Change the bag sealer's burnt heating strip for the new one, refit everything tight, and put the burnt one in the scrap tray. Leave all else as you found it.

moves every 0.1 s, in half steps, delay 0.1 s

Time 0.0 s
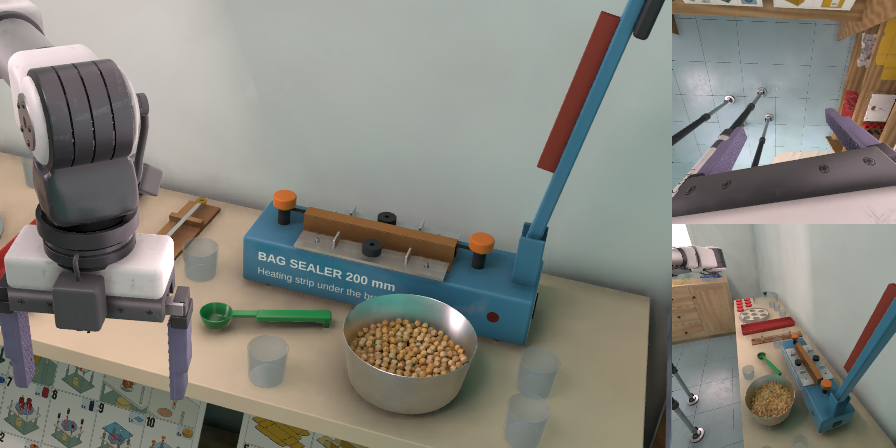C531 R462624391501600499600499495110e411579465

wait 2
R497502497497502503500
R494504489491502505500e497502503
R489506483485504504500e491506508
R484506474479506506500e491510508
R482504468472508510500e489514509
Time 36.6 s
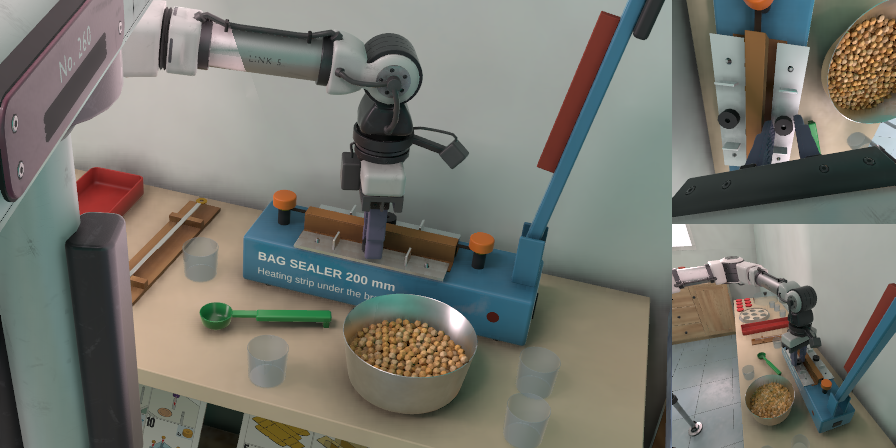C531 R523654492501600499483499401028e433588479

R500500500500610500500
R500500500502608499500e500500500
R500500500502608499500
R500498500500608500500
R500500500500610500500e500502500
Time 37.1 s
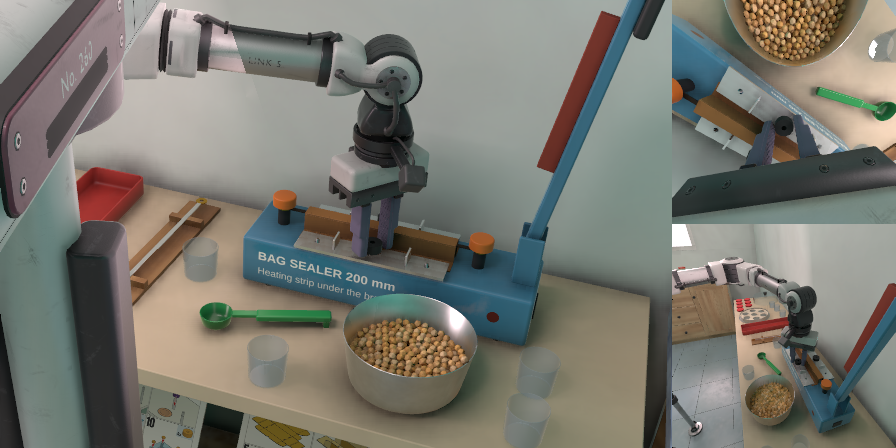C531 R523654492501600500407501463028e432589479

R500502500500610500500
R500500500500608500500e500500500
R500500500500604500500
R500500500500586500500
R500500500500564500472e500500500
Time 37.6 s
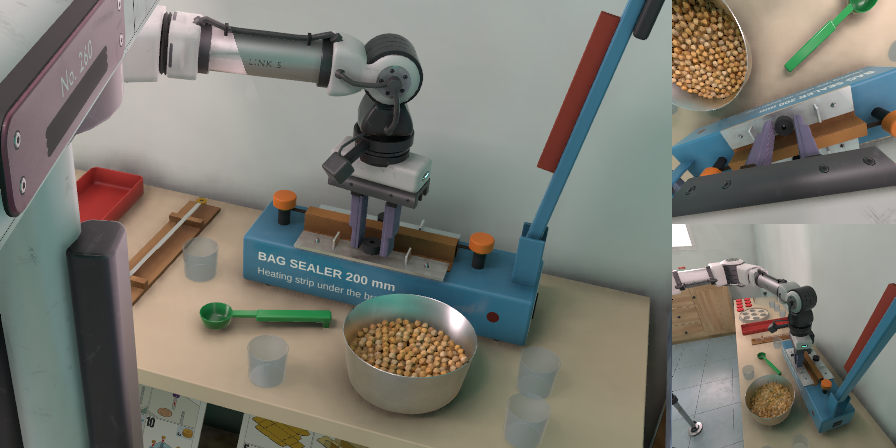C531 R523654492501600500419501558028e432590479

R500500500500540500500
hold
R499500498500484500500
R499500498500454500500
R499500498500424500500e500496500
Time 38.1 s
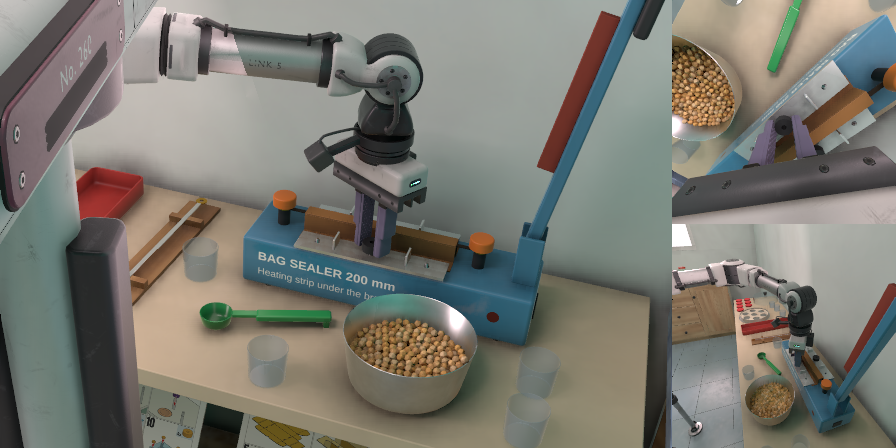C531 R523654492501600500428501569023e432590479

R499500498500400500500
R499500498500390500500e500496500
R499500498500390500500
R499500498500388500500e503494500
R500500500500388500500
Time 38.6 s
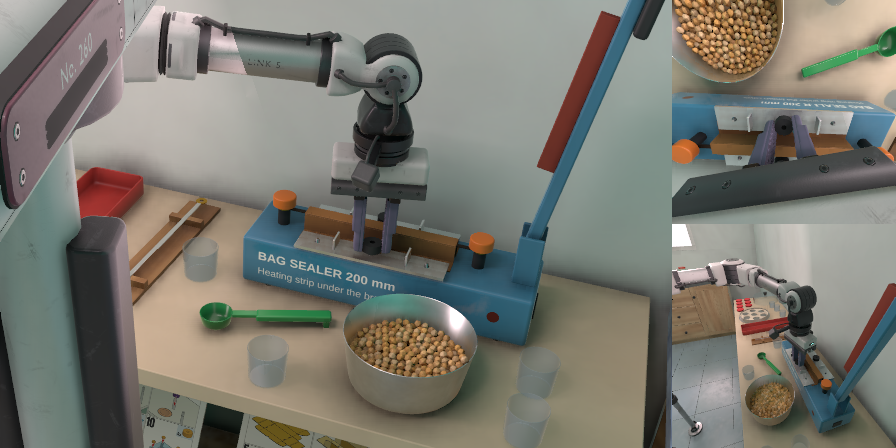C531 R523654492502600500401502483023e432589479

R500500500500388500500e502490499
R500500500500388500500
R500500500500390500500e500496500
R500500500500390500500e500492500
R500500500500390500500
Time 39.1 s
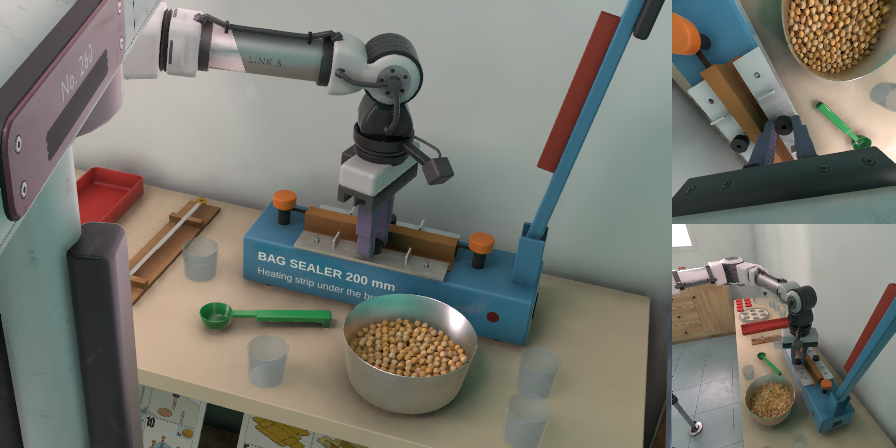C531 R523654492501600500465500406023e433587479

R500500500500390500500e502492499
R500500500500390500500
R500500500500390500500e500496500
R500500500500390500500e500494500
R500500500500390500500
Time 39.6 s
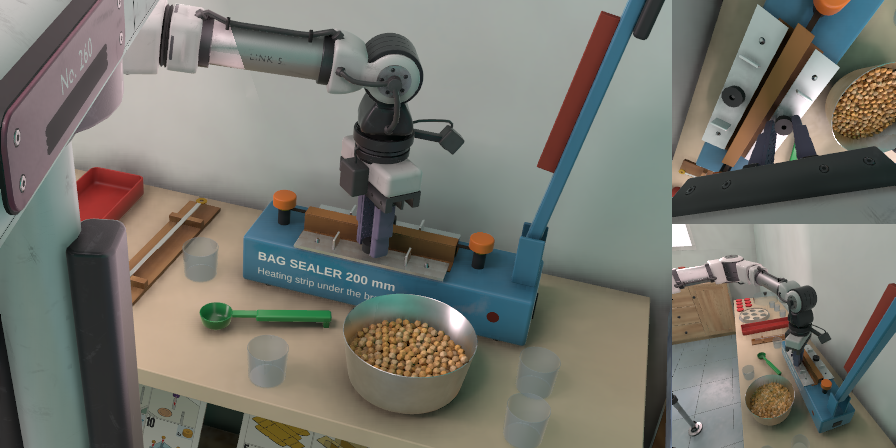C531 R523654492501600499563499423023e433586479

R500500500500390500500e502490499
R500500500500390500500
R500500500500390500500e502488499
R500500500500390500500
R500500500500390500500e502490499
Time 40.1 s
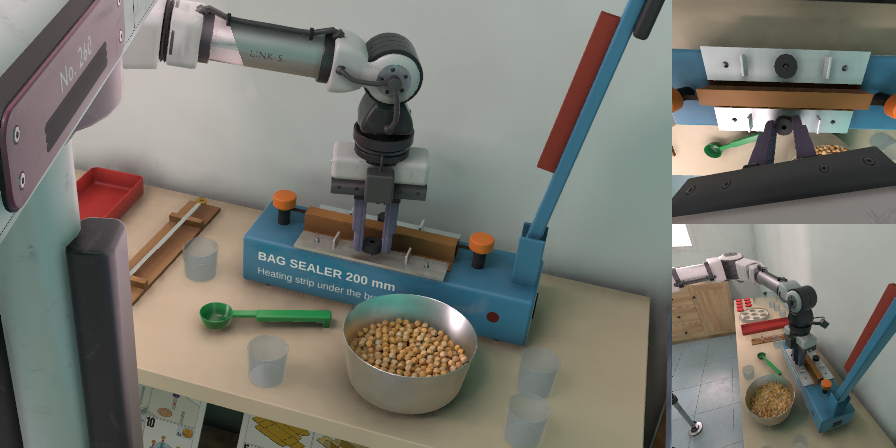C531 R523654492501600499599499515023e433583479

R500500500500390500500
R500500500500390500500e502488499
R500500500500394500500
R500500500500414500500
R500498500500438500500e502492499
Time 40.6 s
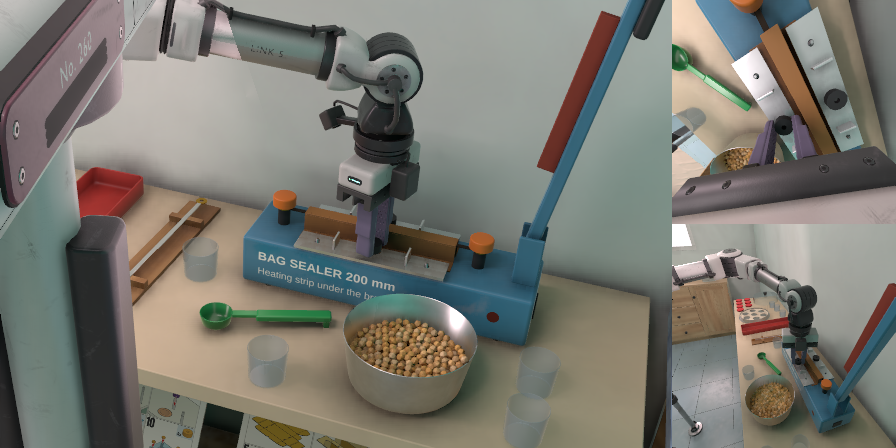C531 R523654492501600499540500592023e433581479

R498496501500466500500
R500492500
R500494500500498500500
hold
hold
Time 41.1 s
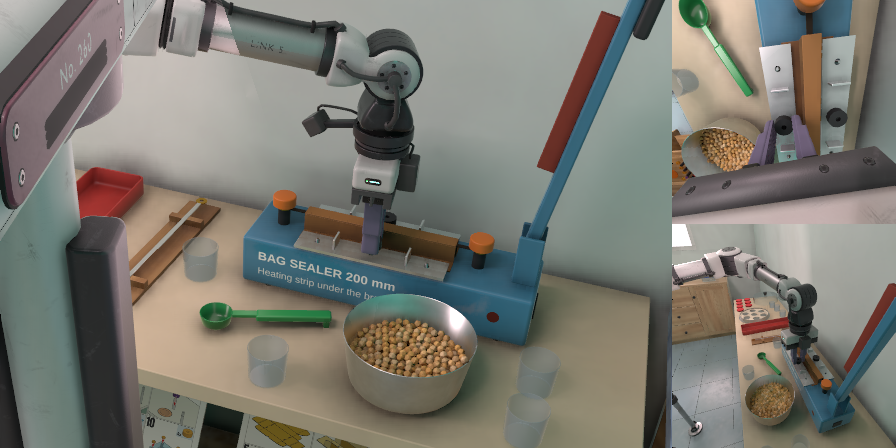C531 R523653492501600499519500598023e433580478

R500494500
R500486500
R500478500
R500476500500502500500
R494474502500508500500
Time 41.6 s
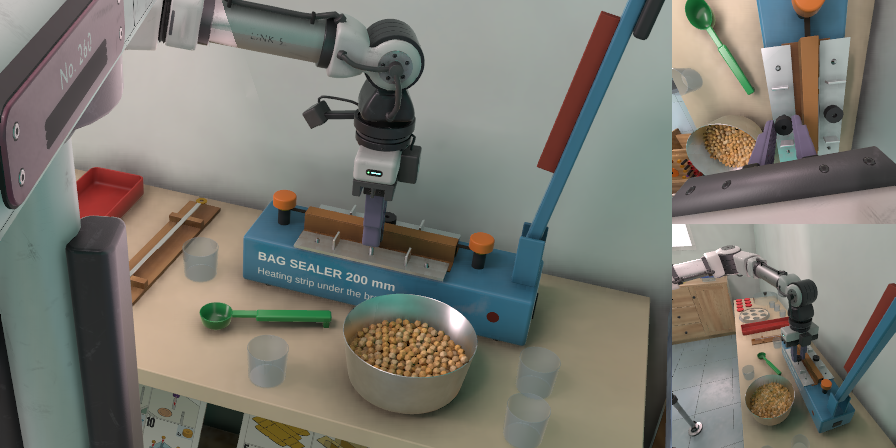C531 R523649492501600499520500598023e433579478

R488474504500518500500
R474484509500538500500e476490499
R459496513500560500500e463494499
R447504520500578500500
R441508519500588500500
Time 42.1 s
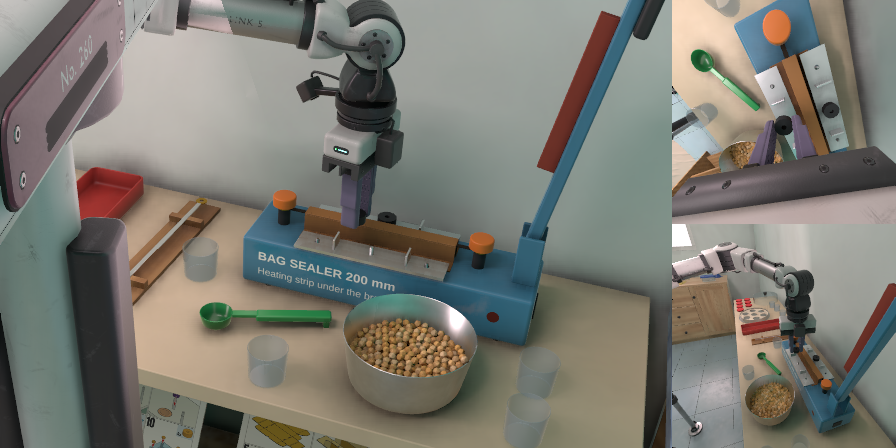C531 R514646495502600500560499580023e425577478

R440510521500592500500e445516499
R440510521500592500500e448510496
R438510522501592502500e445510493
R440512521500590503500e450512492
R447516517498582501500e458514493
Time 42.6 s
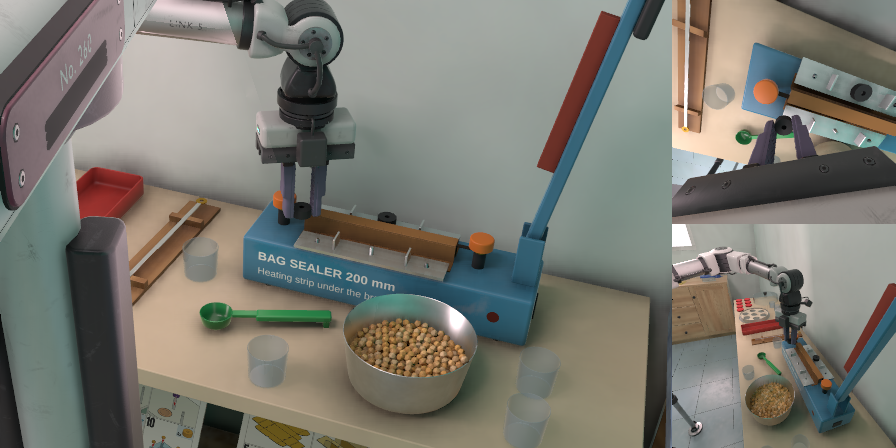C531 R497648501501600500600499506023e410581477

R456520515500568500500e464516493
R469528510500546500500e476518496
R484532505500524500500
R494528502
R500520500500502500500
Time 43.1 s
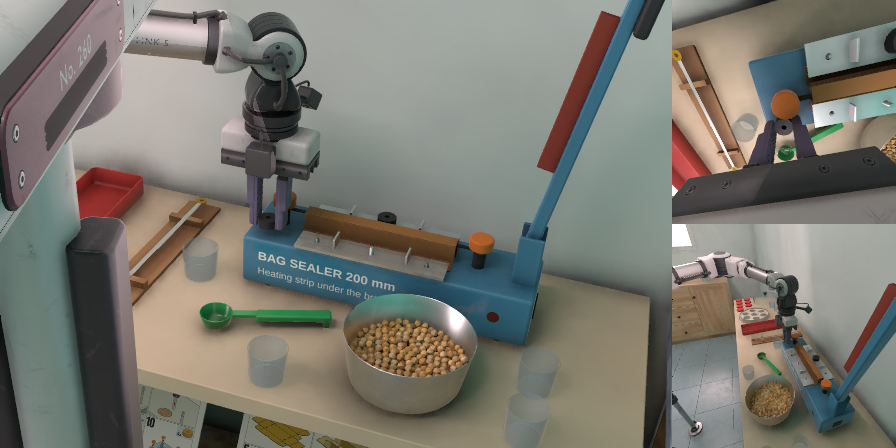C531 R490655503501600500595498470023e404585476

R502512499
R500504500
hold
hold
R500502500500500500510
R500502500500500500509
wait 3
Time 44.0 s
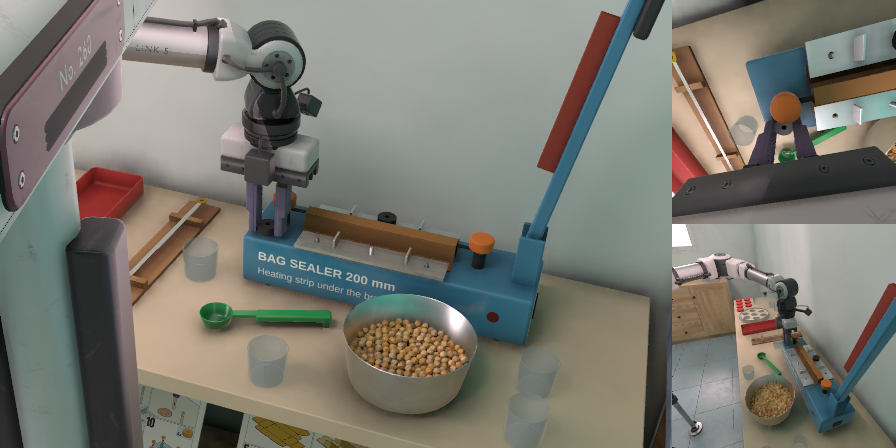C531 R490657503502600500595498469032e404586476

hold
R500500500
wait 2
R500486500
R502470499500504500500
R508456501500516500500
R518452503500534500503e517474502
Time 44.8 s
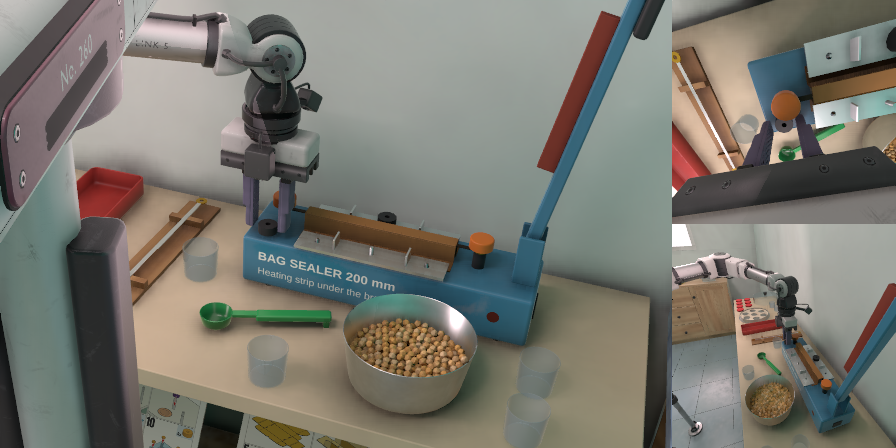C531 R491653503502600500594498467032e404584476

R531458506503562500500e527478504
R542468507503586500500e538494508
R549482507503596500500e547502511
R550490508503600500500e546504509
R550492508503602500500e545504507
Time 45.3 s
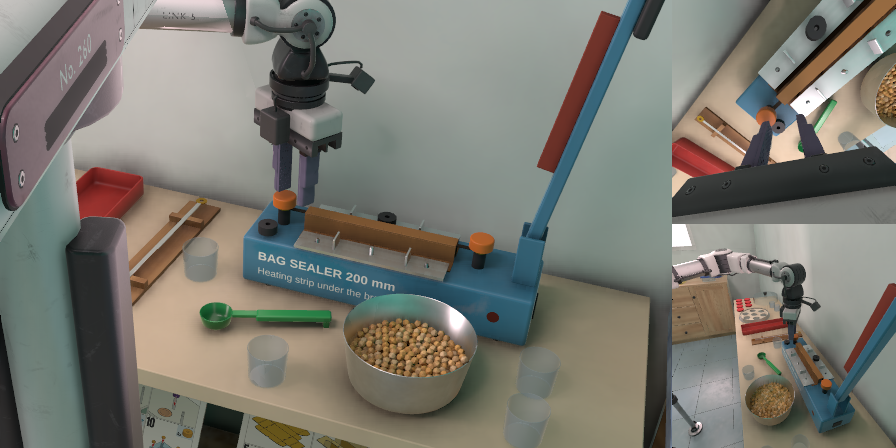C531 R501644505502600501550500414035e414582478

R550492508504602502500e546504506
R552494507504600502500e548506505
R552494507504600502500e549504504
R550492508505602503500e544500500
R550492508505602503500e550502501
